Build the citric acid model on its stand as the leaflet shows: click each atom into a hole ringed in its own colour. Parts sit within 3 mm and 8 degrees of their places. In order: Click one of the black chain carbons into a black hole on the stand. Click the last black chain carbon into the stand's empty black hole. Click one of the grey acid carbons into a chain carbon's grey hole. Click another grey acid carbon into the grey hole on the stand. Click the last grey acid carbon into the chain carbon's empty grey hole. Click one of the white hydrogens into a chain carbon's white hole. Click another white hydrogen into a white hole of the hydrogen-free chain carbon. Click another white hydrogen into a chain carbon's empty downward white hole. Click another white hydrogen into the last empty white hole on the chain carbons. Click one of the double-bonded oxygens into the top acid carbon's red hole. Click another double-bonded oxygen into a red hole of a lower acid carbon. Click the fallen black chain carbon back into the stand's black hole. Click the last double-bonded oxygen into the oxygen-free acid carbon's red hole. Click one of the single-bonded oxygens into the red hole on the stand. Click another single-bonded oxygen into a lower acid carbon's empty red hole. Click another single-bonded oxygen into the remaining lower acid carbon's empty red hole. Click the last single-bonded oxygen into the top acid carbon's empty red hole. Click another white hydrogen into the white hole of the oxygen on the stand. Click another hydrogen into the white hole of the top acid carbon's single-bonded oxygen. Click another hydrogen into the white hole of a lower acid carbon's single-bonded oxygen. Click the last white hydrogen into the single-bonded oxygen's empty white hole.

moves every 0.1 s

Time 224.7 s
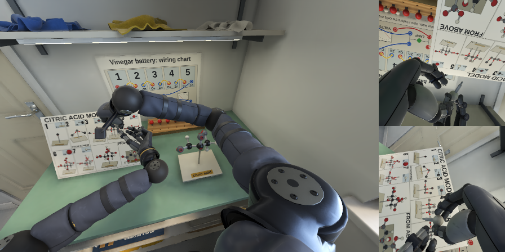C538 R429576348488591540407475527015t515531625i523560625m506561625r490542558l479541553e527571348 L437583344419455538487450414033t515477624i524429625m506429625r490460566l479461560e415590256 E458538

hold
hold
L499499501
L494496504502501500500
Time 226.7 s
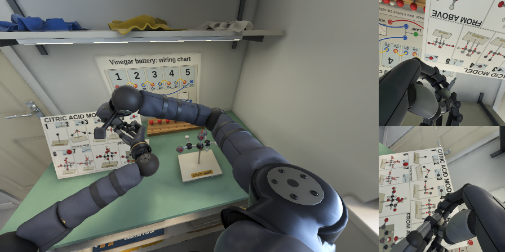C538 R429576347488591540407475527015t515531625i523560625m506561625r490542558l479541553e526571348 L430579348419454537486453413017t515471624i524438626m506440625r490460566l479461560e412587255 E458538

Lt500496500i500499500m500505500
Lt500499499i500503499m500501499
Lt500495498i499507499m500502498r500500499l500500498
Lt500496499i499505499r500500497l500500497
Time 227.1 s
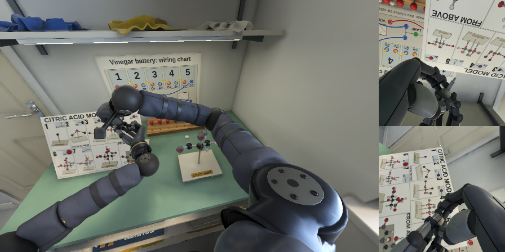C538 R429576347488591540407475527015t514531624i523560625m506561625r490542558l479541553e526571348 L430579348419454537486453413015t515470624i524439625m506441625r490460565l479461559e412587255 E458538

Lt500495499
Lr500500497l501500497
Lt501494499r500500497
Lm500503499l500499498
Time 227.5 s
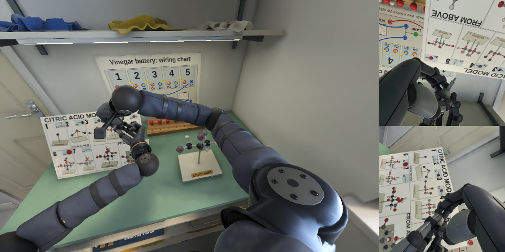C538 R429576347488591540407475527015t514531624i523560625m506561625r490542558l479541553e526571348 L430579348419454537486453413015t515470624i524439626m506441625r491460562l479461556e412587255 E458538

Lr499499498l500499498
Rt500503499i500499500m500498499 Lr499499498
Rt500499500i500499500m500499500 Ll500499498
Rt500498500i500502500m500502500 Li499504499r500499498
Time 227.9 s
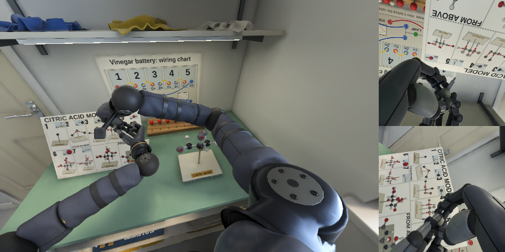C538 R429576347488591540407475527017t515530624i523561625m506561626r490542558l479541553e526571348 L430579348419454537486453413014t515470624i524439626m506441625r490459559l479459553e412587255 E458538

Rt500497500i500503500m500503500
Rt500497500i500505500m500504500 Lt500494499
Rt500495500i500507500m500507500r500500502l500500502 Lt500493498i500505499r500499499
Rl500498503 Ll500499499
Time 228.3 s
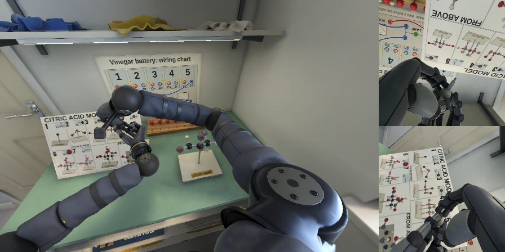C538 R429576347488591540407475527027t514525624i523567625m506567625r490542559l478541554e526571348 L430579348419454537486453413014t515470624i524439626m506441625r490458558l479459552e412587255 E458538

Rl501498503
Rr500500502l501499503
hold
Rt501500500i500501500r500497504l500500502
R501499500r500498504l500500502
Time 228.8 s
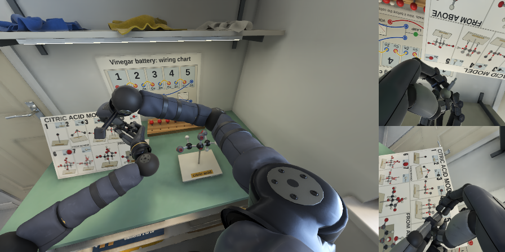C538 R429576347488591540407475527031t515524624i523570625m506570625r490540563l479539558e526571348 L430579348419454537486453413014t515470624i524440626m506441625r490458557l478458552e412587255 E458538

R501495498
R502488494r500500502l500500501
R502483492l500500501
R502482491
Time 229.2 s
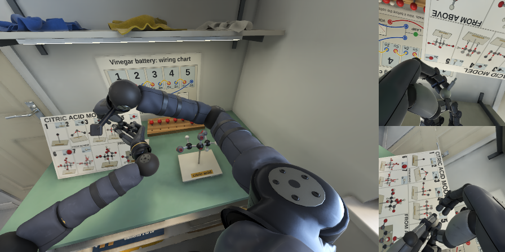C538 R430571345488591540407475527031t515524624i523570625m506570625r490540566l478539559e525569349 L430579348419454537486453413014t515470624i524440626m506441625r490458557l478458552e412587255 E458538

R501485493
hold
hold
hold
